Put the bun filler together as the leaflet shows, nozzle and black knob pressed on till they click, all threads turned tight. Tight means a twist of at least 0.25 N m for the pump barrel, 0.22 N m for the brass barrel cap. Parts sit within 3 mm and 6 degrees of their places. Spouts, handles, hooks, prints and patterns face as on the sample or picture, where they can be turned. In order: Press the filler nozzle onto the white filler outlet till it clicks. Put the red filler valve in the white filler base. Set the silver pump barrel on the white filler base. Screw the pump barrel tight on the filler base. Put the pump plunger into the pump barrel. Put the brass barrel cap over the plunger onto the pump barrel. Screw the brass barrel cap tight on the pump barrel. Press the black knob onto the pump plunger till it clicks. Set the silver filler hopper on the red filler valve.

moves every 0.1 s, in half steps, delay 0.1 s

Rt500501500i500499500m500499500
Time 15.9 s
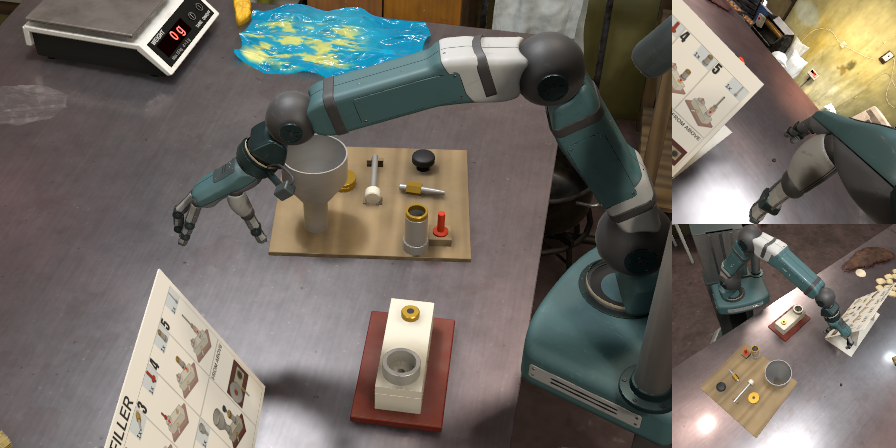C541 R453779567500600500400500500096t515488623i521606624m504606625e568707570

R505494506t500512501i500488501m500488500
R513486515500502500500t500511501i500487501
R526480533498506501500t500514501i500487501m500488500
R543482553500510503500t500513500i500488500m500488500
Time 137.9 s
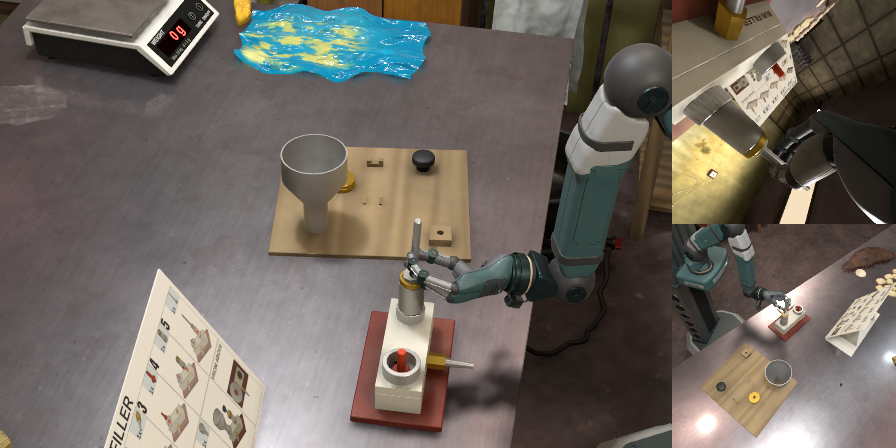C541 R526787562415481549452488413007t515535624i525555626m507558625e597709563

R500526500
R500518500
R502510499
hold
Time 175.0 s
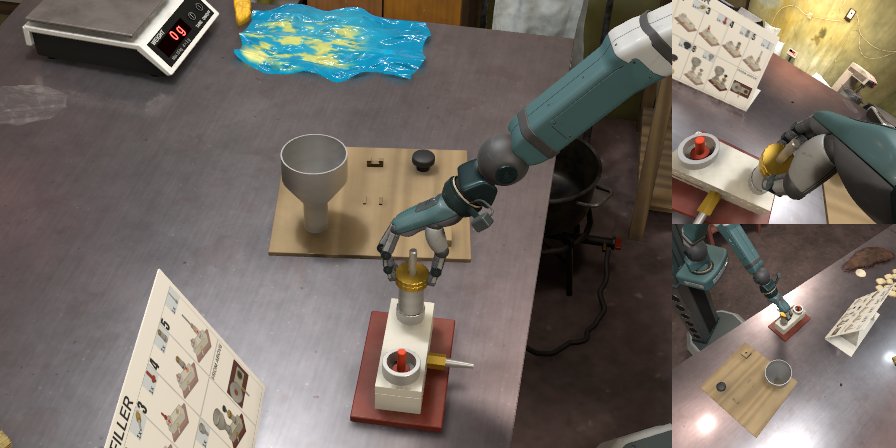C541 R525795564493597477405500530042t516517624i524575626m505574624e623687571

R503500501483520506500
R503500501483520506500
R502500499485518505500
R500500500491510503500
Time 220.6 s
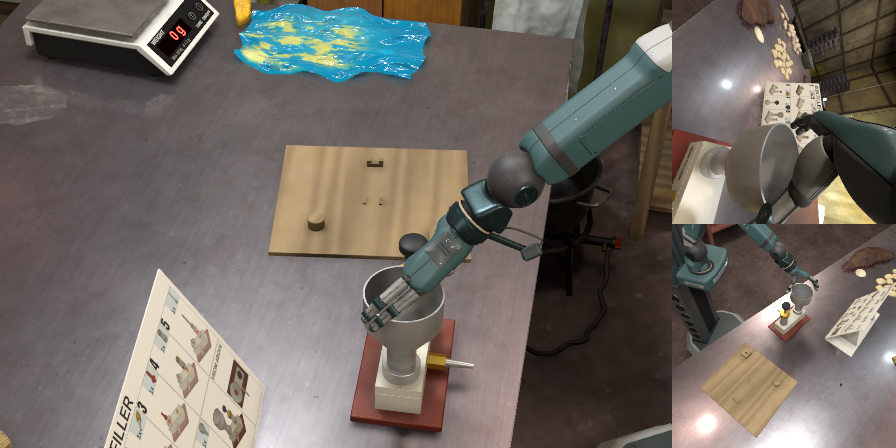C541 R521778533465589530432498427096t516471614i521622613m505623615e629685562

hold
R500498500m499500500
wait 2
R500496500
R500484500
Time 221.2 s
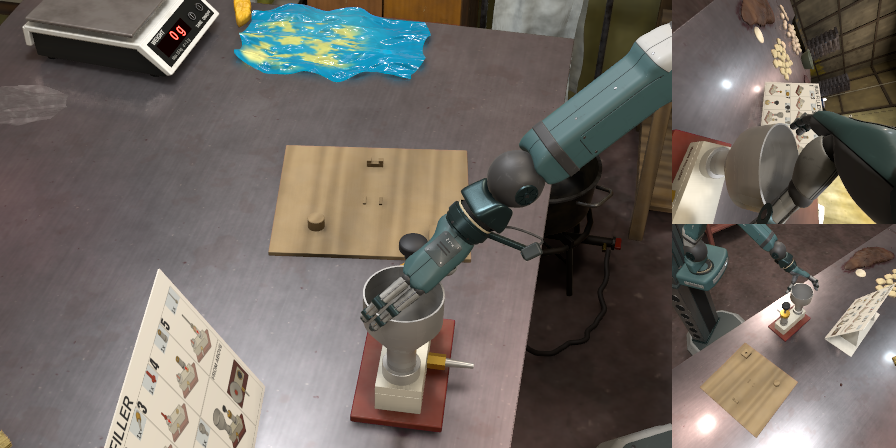C541 R521778533465589530432498427096t515471614i521622614m504623615e629685562

R501466502
R505444503
R514430504
R532430508
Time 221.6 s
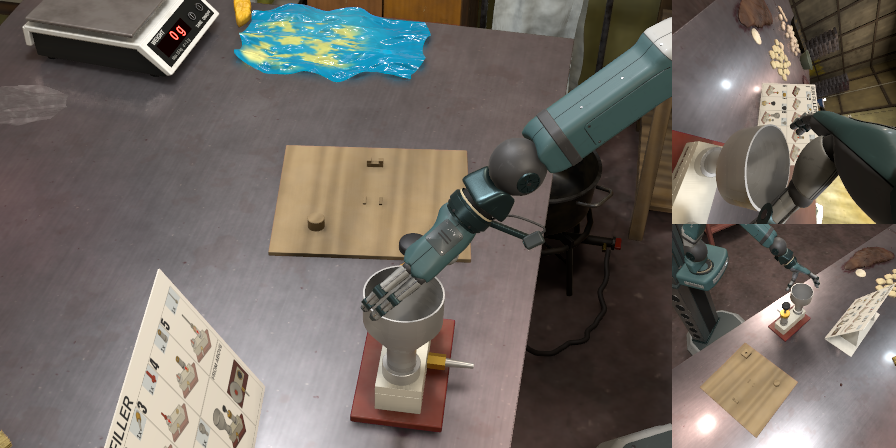C541 R521771533465589530432498427096t515471614i521622614m504623615e633683563

R547436514
R549440515
R545446514
R535460509
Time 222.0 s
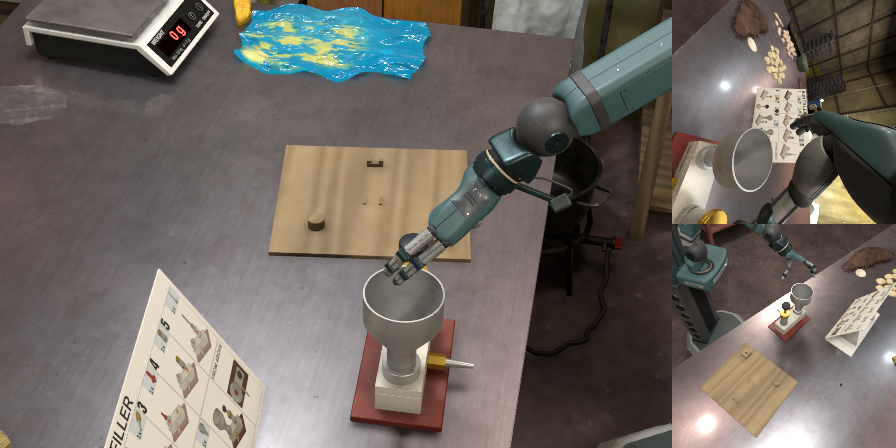C541 R530757535465589530432497427096t515471614i521622614m504623615e645680567

R523474507
R510488505
hold
hold
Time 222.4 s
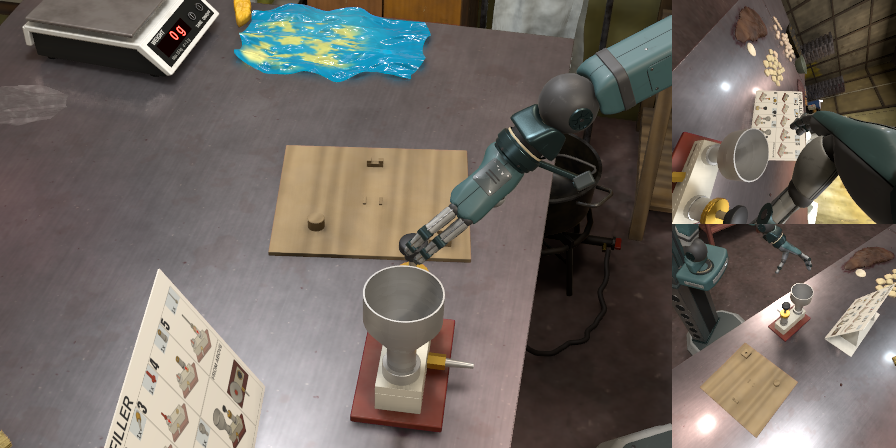C541 R535750537465589530432497427096t515471614i521622614m504623615e652678569

hold
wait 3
R499502498
hold
hold
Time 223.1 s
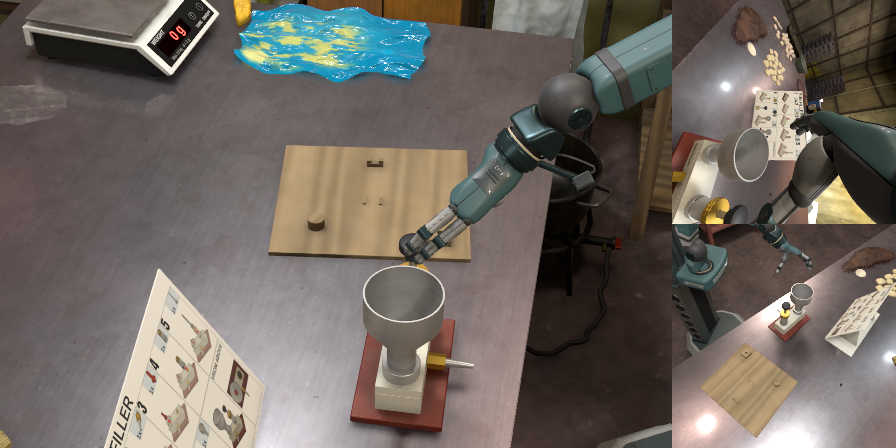C541 R535751537465589530432498427096t515471614i521622614m504623615e652678569

hold
hold
hold
hold
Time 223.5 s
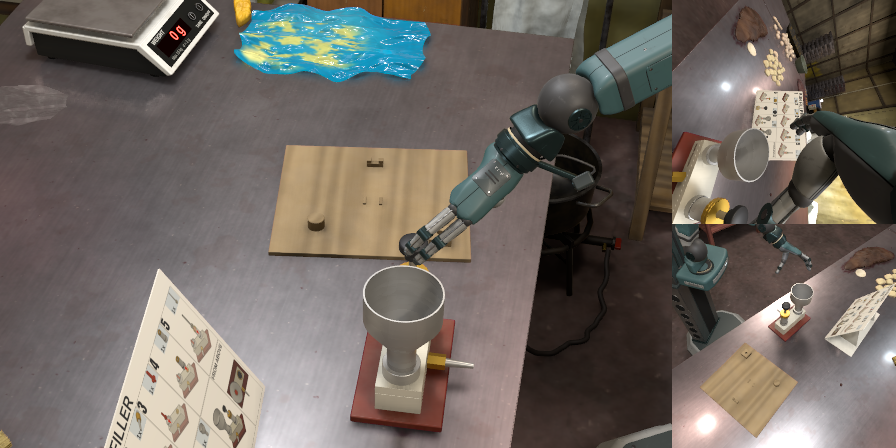C541 R535751537465589530432498427096t515471614i521622614m504623615e652678569

hold
hold
hold
hold
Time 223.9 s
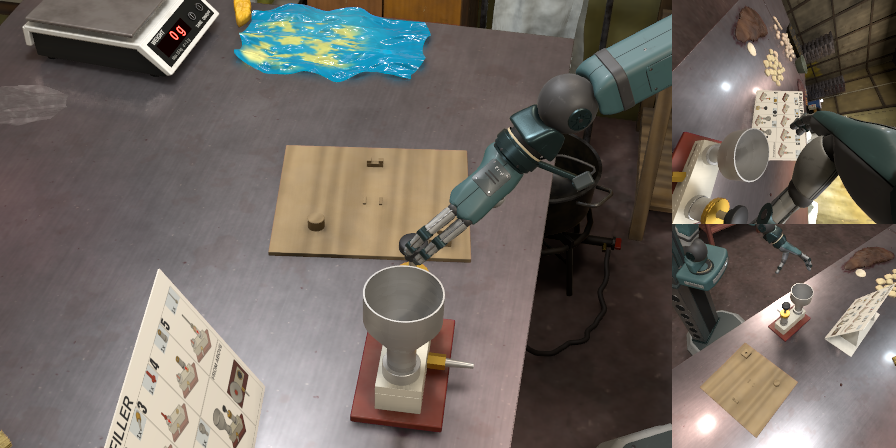C541 R535751537465589530432498427096t515471614i521622614m504623615e652678569

done
